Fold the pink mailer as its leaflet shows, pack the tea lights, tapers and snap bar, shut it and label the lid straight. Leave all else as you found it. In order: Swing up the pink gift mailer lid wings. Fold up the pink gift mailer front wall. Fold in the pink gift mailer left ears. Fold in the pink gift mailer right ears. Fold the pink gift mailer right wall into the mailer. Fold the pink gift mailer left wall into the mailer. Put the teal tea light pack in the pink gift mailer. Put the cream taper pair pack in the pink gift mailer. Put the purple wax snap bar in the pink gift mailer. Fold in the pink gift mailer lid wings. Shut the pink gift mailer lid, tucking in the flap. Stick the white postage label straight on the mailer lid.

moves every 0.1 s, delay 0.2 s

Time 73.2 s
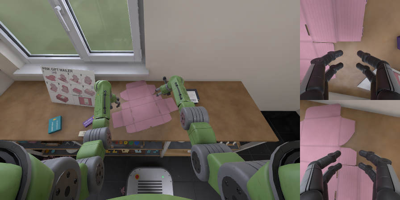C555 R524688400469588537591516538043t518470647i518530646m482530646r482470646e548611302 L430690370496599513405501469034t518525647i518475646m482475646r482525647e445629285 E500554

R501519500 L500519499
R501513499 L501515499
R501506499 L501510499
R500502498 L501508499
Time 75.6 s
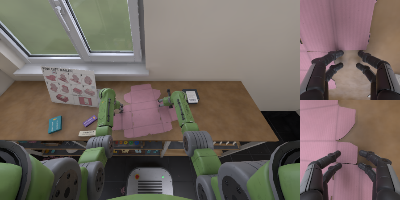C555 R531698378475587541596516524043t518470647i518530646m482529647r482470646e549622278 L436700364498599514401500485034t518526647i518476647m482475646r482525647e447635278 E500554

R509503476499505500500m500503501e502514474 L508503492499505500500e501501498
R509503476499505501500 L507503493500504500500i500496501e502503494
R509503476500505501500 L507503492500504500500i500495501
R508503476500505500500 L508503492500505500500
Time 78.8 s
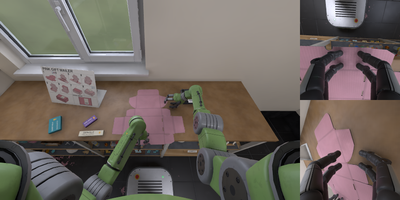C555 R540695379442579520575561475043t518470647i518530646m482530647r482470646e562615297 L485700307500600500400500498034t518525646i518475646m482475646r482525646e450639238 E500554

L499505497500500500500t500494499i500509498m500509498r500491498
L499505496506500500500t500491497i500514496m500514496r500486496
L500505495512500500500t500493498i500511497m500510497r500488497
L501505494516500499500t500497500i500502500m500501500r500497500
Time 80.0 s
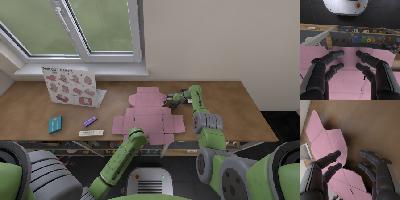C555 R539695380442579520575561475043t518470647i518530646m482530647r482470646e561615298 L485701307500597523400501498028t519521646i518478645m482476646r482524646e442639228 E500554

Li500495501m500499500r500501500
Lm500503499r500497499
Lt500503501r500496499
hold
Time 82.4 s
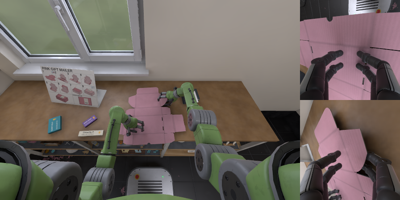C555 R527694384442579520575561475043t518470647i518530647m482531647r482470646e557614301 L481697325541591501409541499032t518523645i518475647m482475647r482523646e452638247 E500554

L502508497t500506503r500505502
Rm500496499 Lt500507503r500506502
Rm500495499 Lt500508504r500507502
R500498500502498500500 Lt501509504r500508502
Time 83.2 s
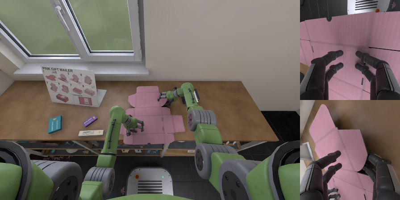C555 R526694385441578520576562483043t518470647i518530647m482531647r482470646e557614302 L481698326540592501408540499030t519521645i518475647m482475647r482522646e452639249 E500554

R501481492517476494500 Lt500513504r500510502
R500481492517475494500 Lt500513504r500510502
R501481490517475495500 Lt500514504r500511503
R503481488516475496500i500499500
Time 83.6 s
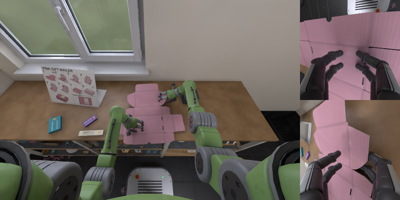C555 R526687383439577518579557524044t518470647i518530647m482529647r482470646e557616299 L481698326540592501408540499030t519522646i518475647m482475647r482523646e452639249 E500554

R504481486515475496500 Lt500515504
R505480485515474496500m500498499 Lt500515503r500511502
R505480482516474496500i500497499 Lt500516503
R505480479515474496500i500496499m500500499e501506486 Le500501497
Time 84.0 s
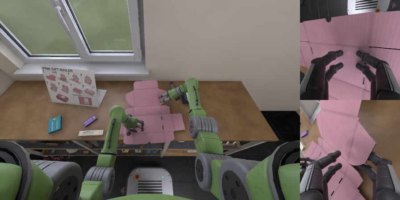C555 R527679379439578514566541563045t518470647i518532647m482528646r482470646e557617294 L481697327540592501408540499031t519522646i518475647m482475647r482524646e452639249 E500554

R505479472514473496500i500495499m500501500
R505478467513473497500i500494499m500503501 Lt499516503
R504482461512473497500
R504487457511474496500i500494499m500502501
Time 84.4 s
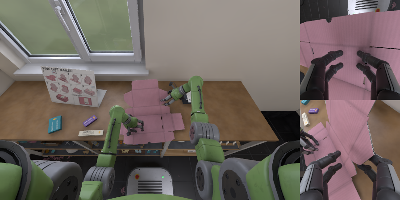C555 R530671370439579509540520590046t518470647i518533647m482527645r482470646e557620288 L481697327540592502408540498032t519524646i518475647m482475647r482526646e452638249 E500554

R504492454510475496500i500494499 Lr500509502
R504497453510476497500 Lt499515503
R504505453510478497500i500495499
R504510462508483497500
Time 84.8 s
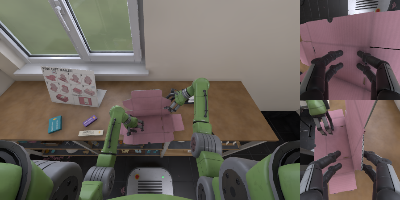C555 R532665353442581502505501600044t518470647i518530647m482530647r482470646e556621276 L481698327540592501408540498033t519524646i518475647m482475647r482526647e452638249 E500554

R501505494501494498500 Lt499514503
R497498527495504500500e503496529 Lr500508502e500501497
R496498546493508502500
R496504549494509502500i500499500
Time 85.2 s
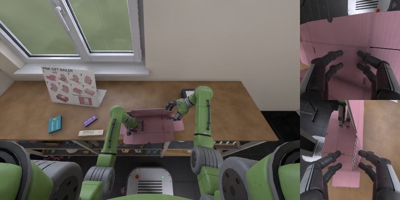C555 R534666340445584499483490598041t518470647i518528646m482530647r482470646e555624266 L481697327540592502408540499033t518524646i518475647m482475647r482526647e452638250 E500554

R496509547495508501500i500500499
R496513544495508500500i500501500 L497507496500500500500t500514503
R496518543496507500500 L486495496500500503500
R497520538498506500500i500501501 L471484496499499508500r500507502
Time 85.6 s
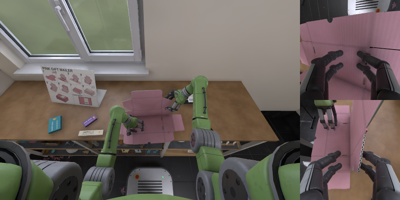C555 R532667358443582498494499600040t518470647i518527646m482530647r482470646e557620284 L481697326540592501408540498033t518524646i518475647m482475647r482526647e452638249 E500554

R498513522i500501501 L457485498500499512500t500509501r500501501
R499504506501503499500i500501500 L447492498500500516500t500494499r500494499
Ri500501500 L442497497500500518500t500489498r500493498
L443500498500500518500t500490498
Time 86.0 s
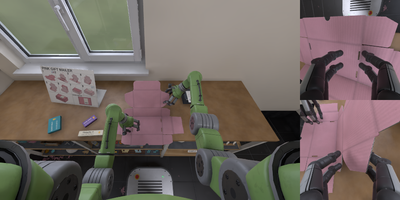C555 R531674372442581497500504600042t518470647i518529647m482530647r482470646e558615297 L471693325531595501405531497046t518537649i518475647m482475647r482532649e452636246 E500554

R500499499500500500500 L449509499499500517500
L459518500499500515500
L476522500
L490519500
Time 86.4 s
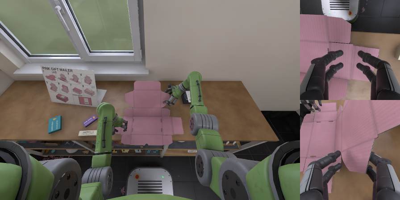C555 R532674373443582498502503600043t518470647i518530647m482530647r482470646e558616298 L448694325508600501400508498035t518526647i518475647m482475647r482526647e451636249 E500554

L498511499
Lm500501500
Lt500501501
hold
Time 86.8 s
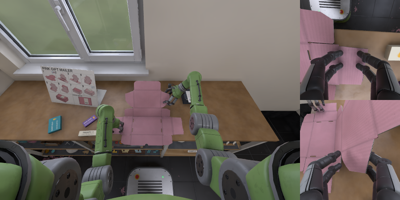C555 R531674373443582498501503600043t518470647i518530647m482530647r482470646e557616298 L441700326501600501400501497033t518524646i518475646m482474646r482524646e451638249 E500554

hold
Lr500502501
R498501500
Lm500501501
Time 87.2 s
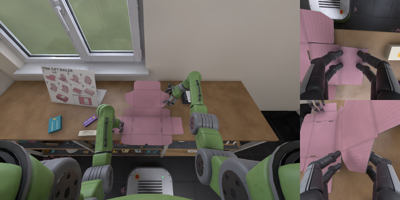C555 R531674373443582498501503600044t518470647i518530647m482530647r482470646e557616298 L441700327500600501400500498033t518524646i518475646m482474646r482524646e451638250 E500554

Li500499501
Lt500502502r500502502
hold
Lr500503502
R498494488501499500500 Lr500503501
R497486469503498500500
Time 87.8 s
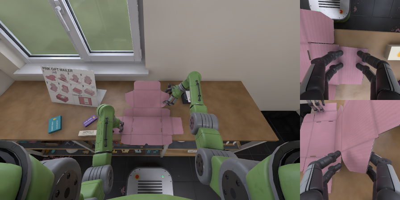C555 R531674373443582498502503600044t518470647i518530647m482530647r482470646e557616299 L441699327500600501400500498033t518524647i518475647m482475647r482524647e451638250 E500554

R497482455505496500500 Lm500502500
R498482449507492499500i500499500 Lr500504501
R500487449508487499500
R502493450510483498500i500498500 Lt500503501
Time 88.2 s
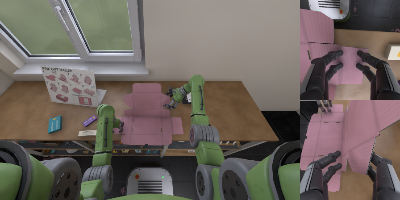C555 R531669360443582501498497600044t518470647i518531647m482530647r482470646e556620286 L441699327500600501400500498033t519524647i518475647m482475647r482524647e450638250 E500554

R504500453512478497500
R505506456515474496500 Li500498501
R505513462516471494500i500497499 L499509497500499500500r500504501
R504518469515470491500i500496499e495517474 Le500501496
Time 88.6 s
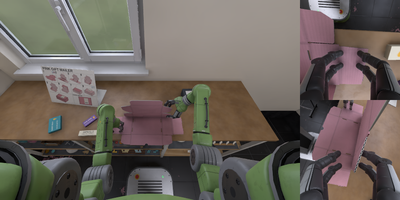C555 R532667340446584502473481594045t518470647i518532647m482530647r482470646e554624267 L441699327500600501400500498033t519525647i518476647m482475647r482524647e451638250 E500554

R503521474514469489500
R502523476513470489500 Lr500504501
R502526477512470488500
R501531478511470487500i500496500 Li500497501
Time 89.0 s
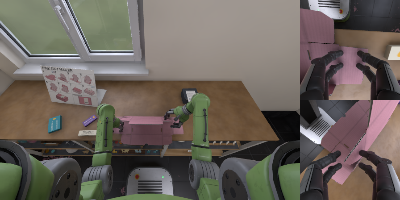C555 R535673328457590501434468568044t518470647i518531646m482530647r482470646e552630254 L441699327500600501400500498033t518525647i518476647m482475647r482525647e451637250 E500554

R501525484508478489500
R500513492503489494500
Lt500503501
Lt500503501
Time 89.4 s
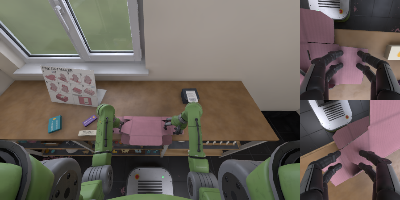C555 R536684320471596501411473536043t518470647i518530647m482530647r482470646e550636245 L441699327500600501400500498033t518525647i518476647m482475647r482525647e451637250 E500554

Lt500503500
R499500502499502500500 Li500496501
R498489509497510504500
R497476517493520509500i500498500
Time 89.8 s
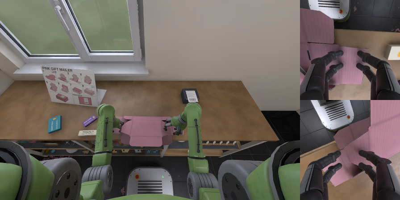C555 R536684320472596500410473535043t518470647i518530647m482530647r482470646e550636244 L441699327500600501400500498033t518525646i518476646m482475647r482525647e451637250 E500554

R497472522490526511500 Lt500503501
R496476522488527511500i500501500
R496479522488526510500 Lm500502499
R496481523487526510500i500502500 Li500495501
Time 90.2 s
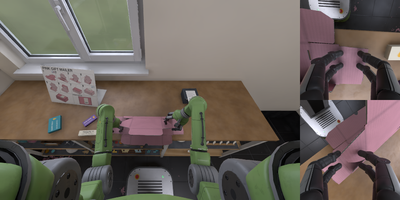C555 R535675326460592500428469561040t518470647i518527646m482530647r482470646e551632250 L441699327500600502400500498033t518525646i518476646m482475647r482525647e451637250 E500554

R495484529486526509500
R495487537486525507500i500502500
R496492545487523506500 Li500495502m500502500
R499497550488521505500
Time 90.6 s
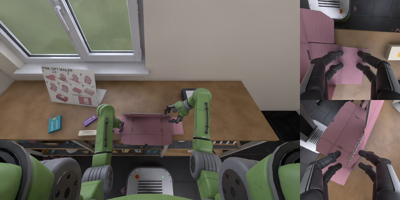C555 R533668337448585500460476588042t518470647i518529646m482530647r482470646e553626261 L441699327500600501400500497034t518525646i518476646m482475646r482525646e451637250 E500554

R509502547491515503500
R522506540496508501500
R537507526500502500500
R546505513503498500500 Li500494502
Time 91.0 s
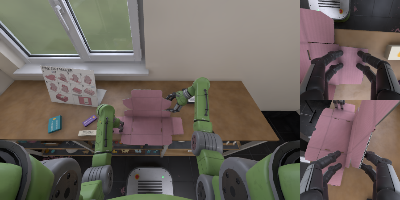C555 R535667356443582499485490598043t518470647i518530646m482530647r482470646e557620279 L441699327500600501400500498033t518525646i518476646m482475646r482525646e451637250 E500554

R534502504
R514500500502499499500 Lt500502501
L499509497t500502502m500501501r500503501
L499509497
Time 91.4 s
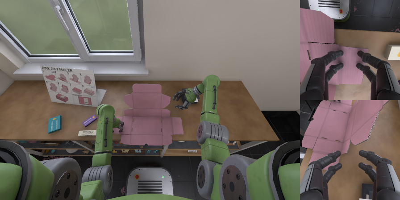C555 R550669361442581500484488598043t518470647i518530646m482530647r482470646e563617288 L441699326500600501400500497033t518525646i518476646m482475646r482525646e450637249 E500554

hold
Li500494502
R499500496504494498500 L499501498499501499500i500494502m500502500
R499498486510481496500e495510489 L497484499499503499500t500503501r500502501
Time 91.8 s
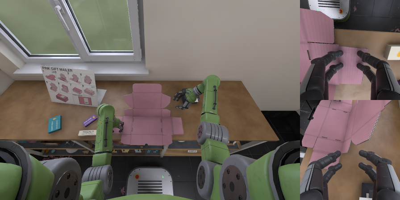C555 R550669361442582500483488598043t518470647i518530646m482530647r482470646e564617287 L441699327499600501400499498033t518524647i518475647m482475647r482526647e451637250 E500554

R498496476516471494500e493513483 L504474502500503500500r500501501
R499495471518467493500e491512479 L522477505501502500500t500499499i500501499m500499500r500498499
R499495470518466493500e491510478 L539489507i500504499r500497499
R499496471518465493500 L546497509t500498499i500504499
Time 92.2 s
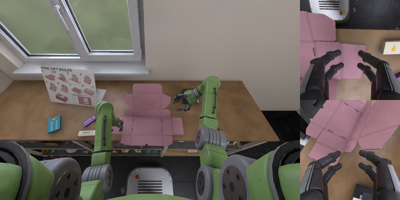C555 R551668354448585498456475586043t518470647i518530646m482530647r482470646e563621282 L443693326500600500400500501041t518527648i518470648m482476647r482528648e451636249 E500554

R498497473518465493500 L546499512501500500500i500503499
R495498473517465492500e495505487 L544502515502500500500e507503514
R491499472517466492500e488506469 L543503517504500499500
R486501471518466492500 L543503518505500499500
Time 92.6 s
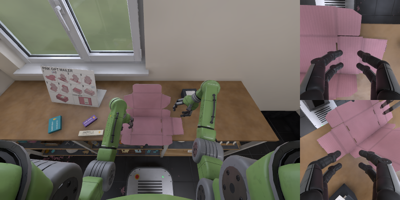C555 R550667343458591499419463546043t518470647i518530646m482530647r482470646e558626272 L461692331499600501400499501035t518525647i518474647m482475647r482526647e453634254 E500554

R482502470518466491500 L540506517505500499500
R478503470517466491500 L536513515504500499500
R476505471516466491500 L527516511504500499500
R474506472516466491500 L513514506
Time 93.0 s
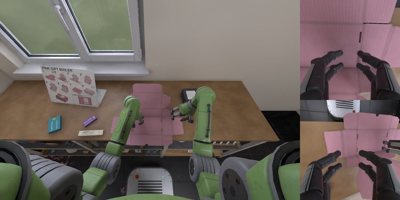C555 R545667332470595506405470494043t518470647i518530646m482530647r482470646e553630258 L478694339499600507400499501034t518525647i518475647m482475647r482525647e457635260 E500554

R473507471516466490500 L503512501
R473508470517467490500 L499511499
R472512470517467489500 L499511498
R470518471517468488500
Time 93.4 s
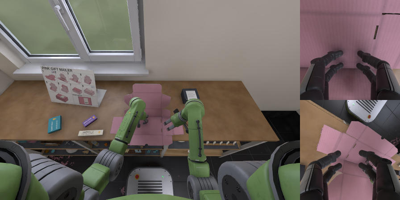C555 R534670320478596516417491444043t518470647i518530646m482530647r482470646e551637241 L484699342500600509400500501034t519525647i518475646m482475647r482525647e459635263 E500554

R468527472517469487500
R467535472518470486500 L498511498
R467540472519470485500
R466542471520471484500 Li500499502
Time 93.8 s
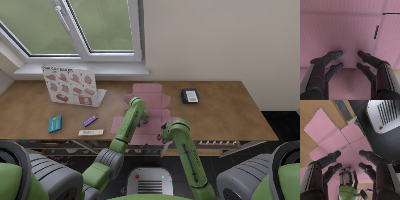C555 R522678309486594532451521415043t518470647i518530646m482530647r482470646e557641224 L484699343500600509400500501034t519525646i518475646m482475647r482525647e459635265 E500554

R472539477517476487500
R484531489509487494500
R495524499 Lt500499501
R499521502
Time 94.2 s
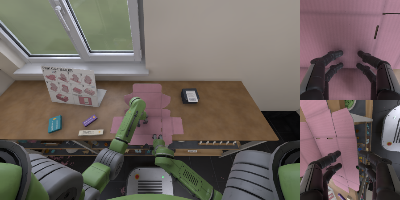C555 R510694300490586550492549413043t518470647i518530646m482530647r482470646e577640222 L484699343500600509400500502034t519526646i518476646m482475647r482525647e459635265 E500554

R499517502
hold
Li500498502
hold
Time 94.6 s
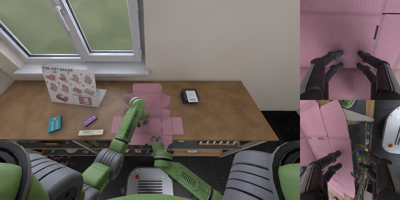C555 R510702300489586550492550414043t518470647i518530646m482530647r482470646e578640223 L484699343500600509400500502034t519525647i518475646m482475647r482525647e459635265 E500554

hold
hold
R500501502 Lt499499501
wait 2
R500500502
hold
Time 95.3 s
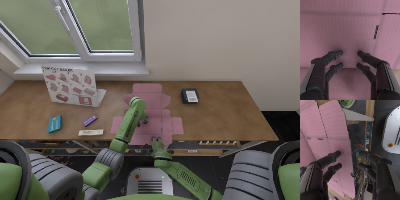C555 R510702300489586550492549413043t518470647i518530646m482530647r482470646e578640223 L484699343500600509400500501034t518525647i518475646m482475647r482525647e459635265 E500554

hold
R500500509
R501499517 Li500498503
R501496519499499500500
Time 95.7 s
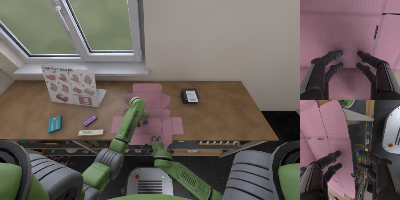C555 R510702300489586550492549413043t518470647i518530646m482530647r482470646e577640223 L484699343500600509400500501034t518525647i518475646m482475647r482525647e459635265 E500554

R500492515498499500500 Lt500499500i500497502
R499486510497499500500
R499480508496500500500m500498500
R500475512494500500500m500496499
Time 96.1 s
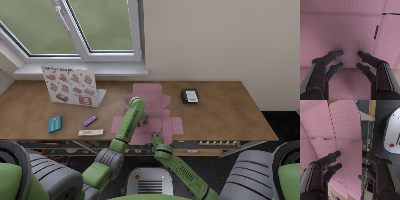C555 R510700307488587548492548412043t518470647i518530646m482533647r482470646e572641222 L484698343500600509400500501033t518525647i518476647m482475647r482525647e459635265 E500554

R499471519492499500500m500494499 Li500496502
R499472527491499500500i500499500m500492499
R499477533491499500500m500490498 Lt499498500
R499485537493499500500i500496500m500489498
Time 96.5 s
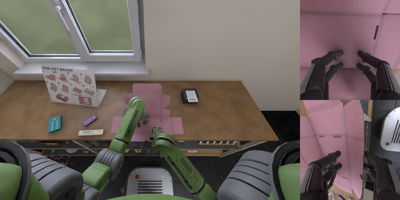C555 R510690311488591540494540408046t518470647i518532647m482536647r482470646e565643225 L484698343500600509400500501034t519525647i518476647m482475647r482525647e459635265 E500554

R499492539m500489498
R500501538i500495500 Li500496502
R500507535502501500500m500491498
R500506523i500494499
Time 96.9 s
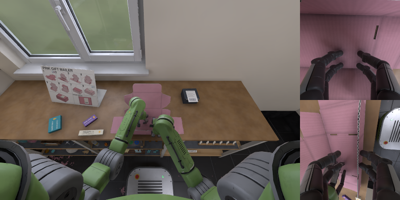C555 R510685325487594533495532405046t518470647i518533647m482531647r482470646e554645238 L484699343501600509400500501034t518525647i518475647m482475647r482525647e459635265 E500554

Rm500495499
R500501503i500491498m500503501 Li500496502
Rm500506502 Lt500499500
R500501499t500497500i500494499m500508502r500498500
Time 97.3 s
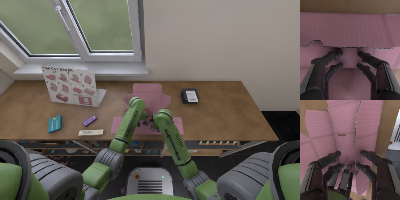C555 R510686332487593534494533406047t518470647i518533647m482523645r482470646e550645244 L484699343501600509400500501034t518525647i518475647m482475647r482525647e459635265 E500554

R500499489499500500500t500492500i500500499m500511501r500492500
R500499478498499500500t500490500i500505500m500512500r500490500
R500504474495499499500i500508500
R500510478492499499500i500508500
